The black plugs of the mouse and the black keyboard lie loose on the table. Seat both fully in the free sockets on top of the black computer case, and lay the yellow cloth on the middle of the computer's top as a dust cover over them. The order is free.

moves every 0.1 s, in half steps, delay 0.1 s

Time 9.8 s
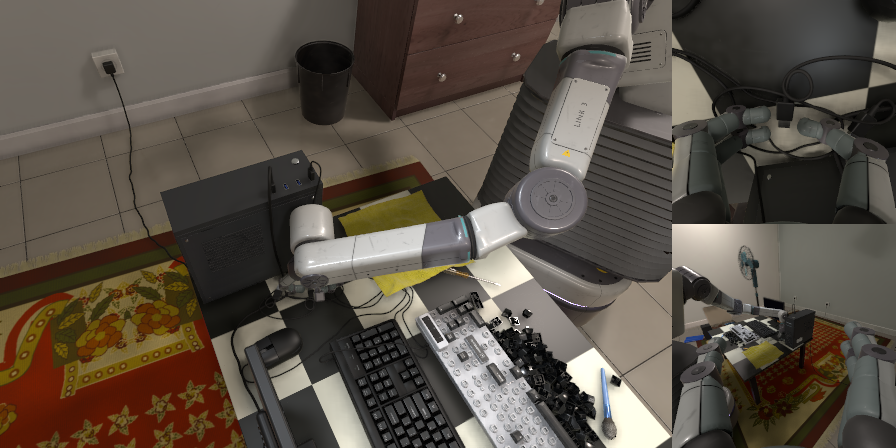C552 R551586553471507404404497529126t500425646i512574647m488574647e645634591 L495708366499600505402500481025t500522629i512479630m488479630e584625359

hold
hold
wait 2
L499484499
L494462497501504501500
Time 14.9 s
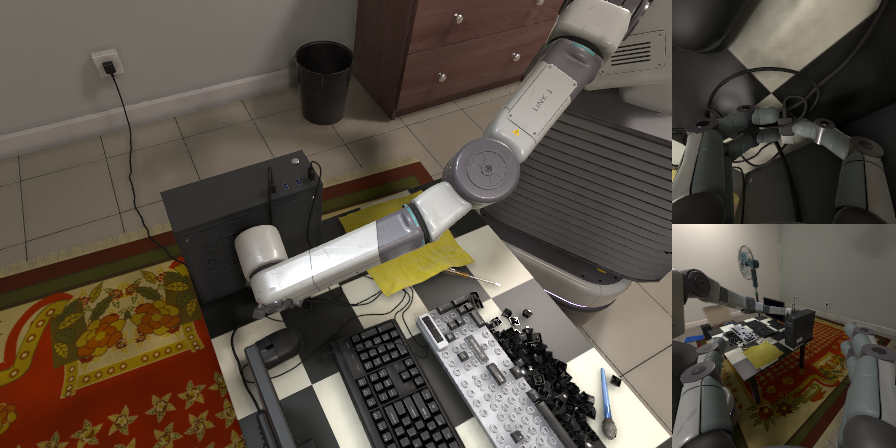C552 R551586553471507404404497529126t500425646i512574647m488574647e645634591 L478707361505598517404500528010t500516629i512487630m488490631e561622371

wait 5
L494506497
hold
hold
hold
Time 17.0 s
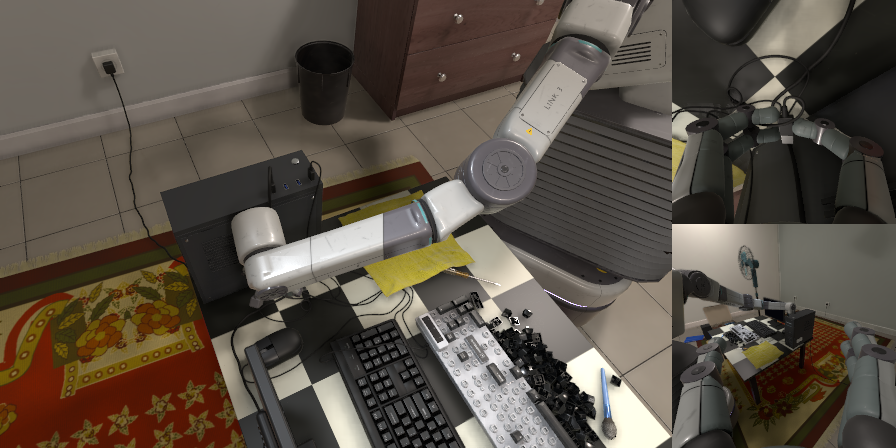C552 R551586553471507404404497529126t500425646i512574647m488574647e645634591 L478695361505598517404500528011t500517629i512487630m488490631e564618366

L496504498
hold
hold
hold
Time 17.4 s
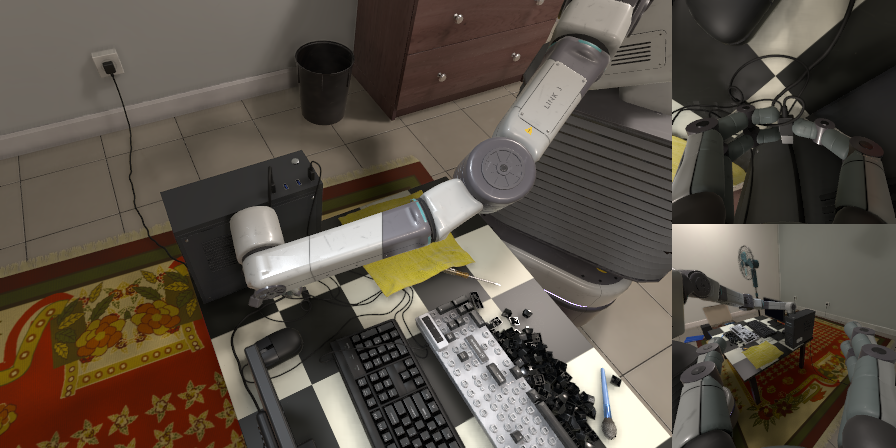C552 R551586553471507404404497529126t500425646i512574647m488574647e645634591 L478694361505598517404500528011t500517629i512487630m488490631e563618366

L500512489503506500500
L505520479504514499500
L508526473504520499500
L507528472504522499500
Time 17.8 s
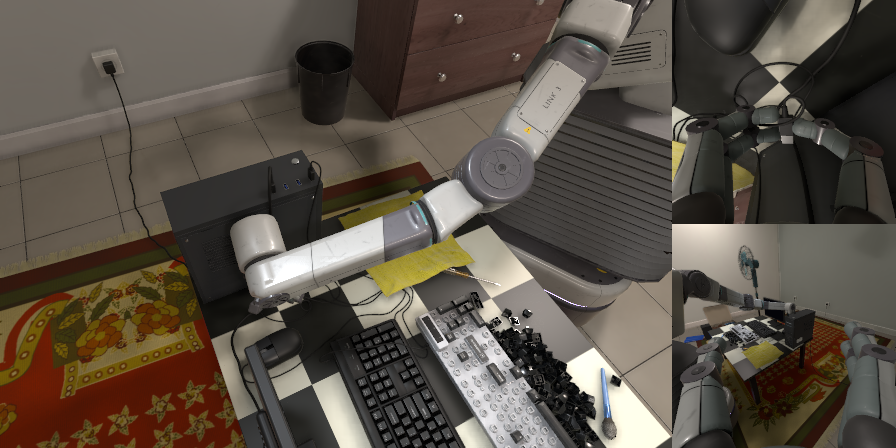C552 R551586553471507404404497529126t500425646i512574647m488574647e645634591 L479696358507598518406500535011t500517629i512487630m488490631e563618366

L505536473504518499500
L502544479504514499500
L499542487
L495536494
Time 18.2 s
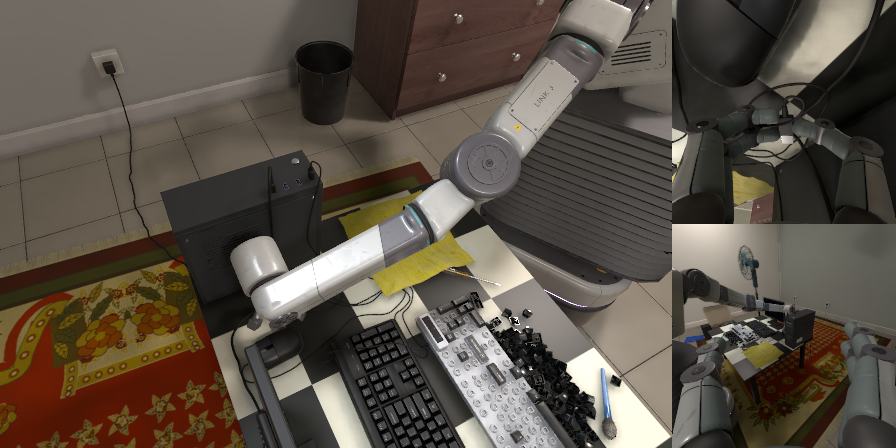C552 R551586553471507405404497529126t500425646i512574647m488574647e645634591 L482703354510597520411499546011t500517629i512487630m488490631e559619370

L493522495
hold
L493506495
hold
hold
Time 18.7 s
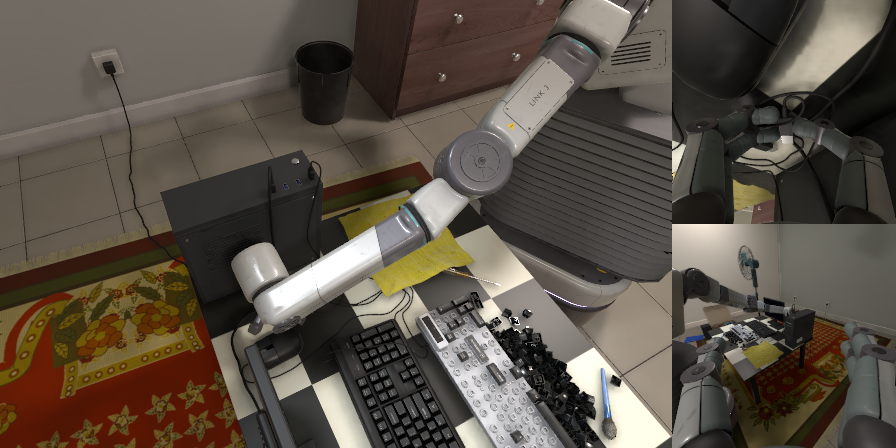C552 R551586553471507404404497529126t500425646i512574647m488574647e645634591 L482706354510597520411499546011t500517629i512487630m488490631e557620372

L494510497
L494512497499500499500
L494514497
L493514498
L494514497
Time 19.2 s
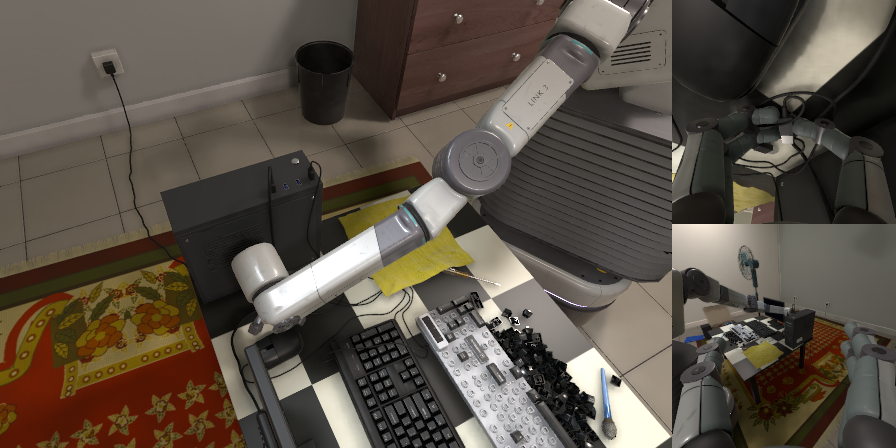C552 R551586553471507404404497529126t500425646i512574647m488574647e645634591 L482707354510598520411500546011t500517629i512487630m488490631e556620373

L494506497
Lt500492496i500506498m500508496
L493506495
hold
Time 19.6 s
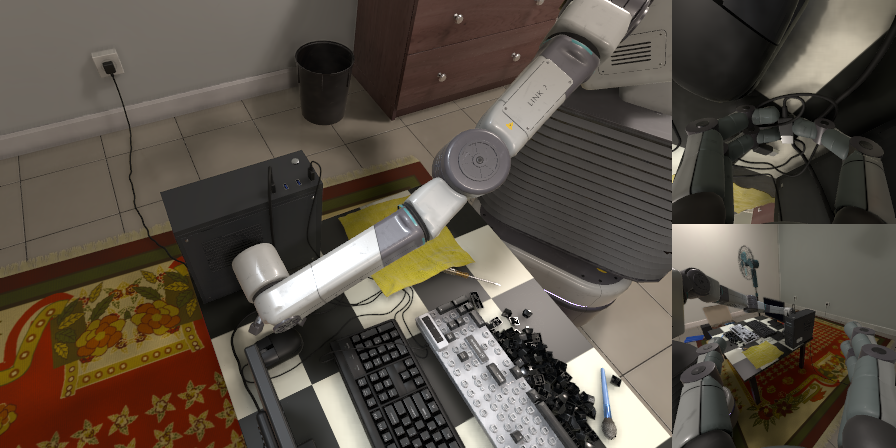C552 R551586553471507404404497529126t500425646i512574647m488574647e645634591 L482708354510598519411500546010t500516629i512487630m488490631e557620373

hold
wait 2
Lt500493497i500505498m500506497
Lt500498499i500500499m500500498
Lt500502500i500495500m500493499
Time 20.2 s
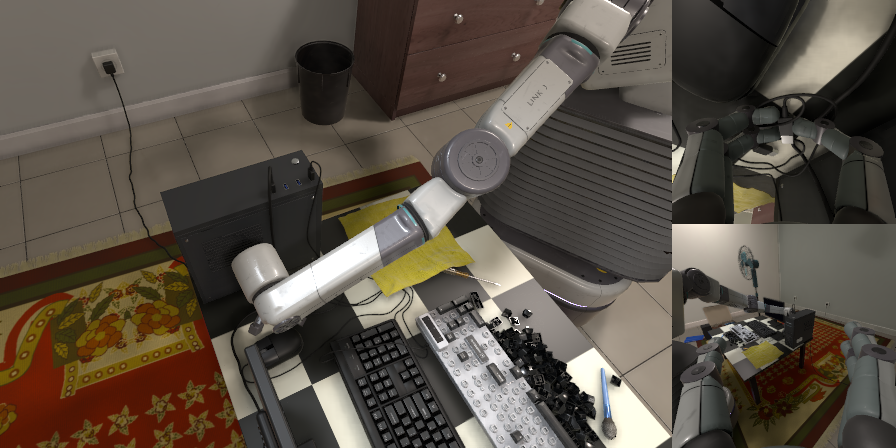C552 R551586553471507404404497529126t500425646i512574647m488574647e645634591 L482708354510598520411500546011t500517629i512488630m488490631e556620373

Lt500504500i500494500m500491499
Li500494501m500491500
Li500495501m500495500
Li500496501m500498500
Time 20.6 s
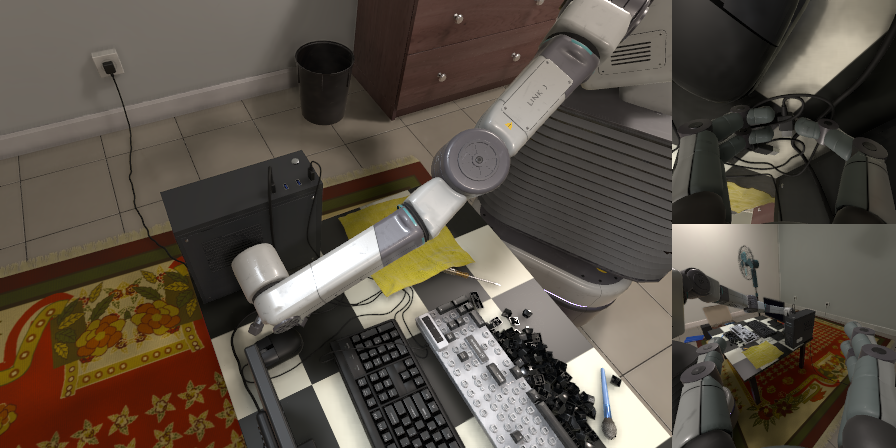C552 R551586553471507404404497529126t500425646i512574647m488574647e645634591 L482708354510598520411500546021t500520629i512482630m488481631e556620373

Li500496501
Li500497501m500501500
hold
hold
Li500499501
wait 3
L494508497t500497500i500502501m500503500
L494512497t500495500i500504500m500505500
L493516498i500505500
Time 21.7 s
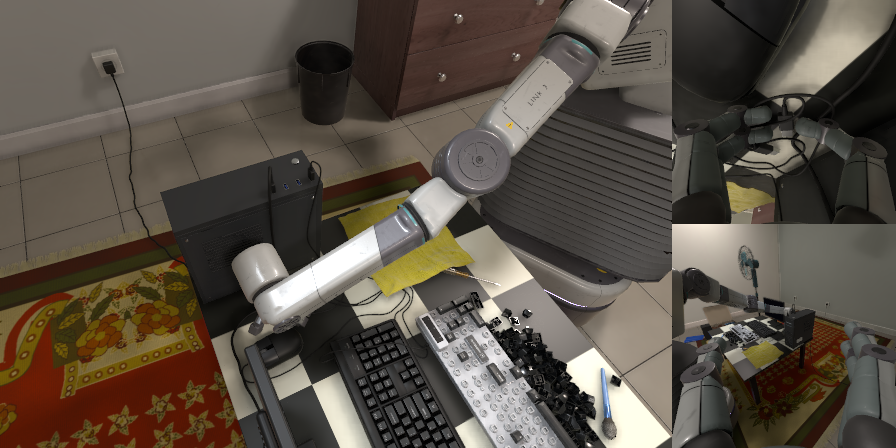C552 R551586553471507404404497529126t500425646i512574647m488574647e645634591 L482708354510598519411500546021t500520629i512481630m488482630e556620373

L494518500t500496500m500505500
L494518500t500502500i500504501m500505500
L494520500m500505500
Li500503502m500502500
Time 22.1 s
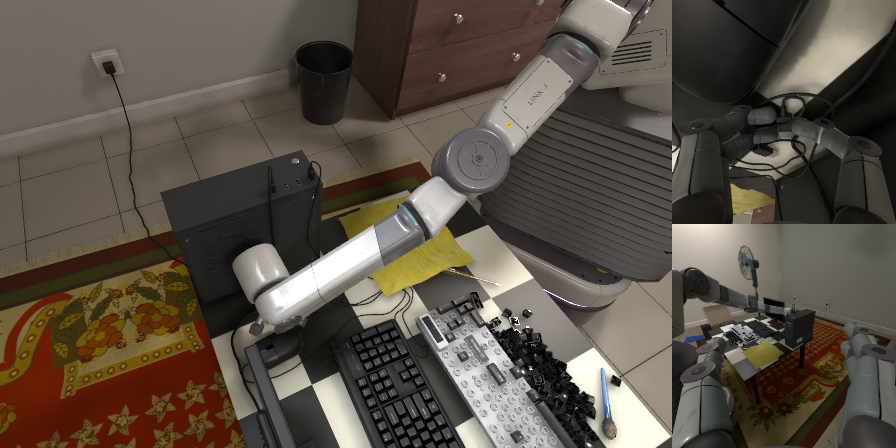C552 R551586553471507404404497529126t500425646i512574647m488574647e645634591 L482708354510598519411500546013t500517629i512485629m488488631e556620374

L493520501t500502501m500499500
Li500503502
L493522501
hold
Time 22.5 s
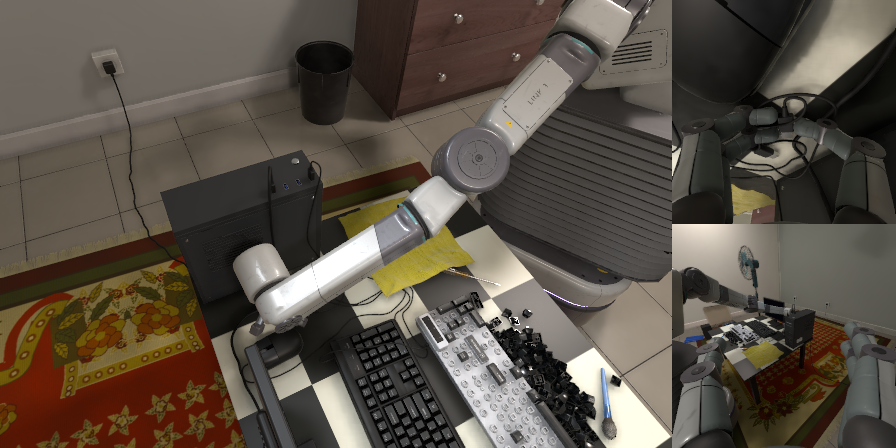C552 R551586553471507404404497529126t500425646i512574647m488574647e645634591 L482708354510598519411501546014t500518629i512486628m488488631e556620374

L493520501t500497499i500499501m500502499
Lt500493497i500502500m500505497
Lt500490496i500505499m500508496
Lt500491496
